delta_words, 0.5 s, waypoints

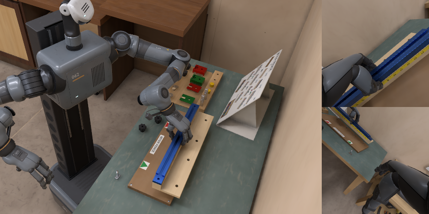R -384 997 659, -1 100 0, 95 1 -30, 96, tips 17 -13 122, 29 106 123, 6 107 125, -18 107 121. L 135 1065 894, 5 100 -2, -89 5 45, 29, tips 19 -24 123, 26 -70 125, 6 -69 125, -14 -43 56. Camera 1179, 4 70 71, 100 -6 0

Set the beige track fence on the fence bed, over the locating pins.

R left 1 away 1 tipaway 0t500500500i500500500m500500500r500500500 L left 29 down 18 away 35 ccw 3 close 15t505451474i497532487m500526487r500500500
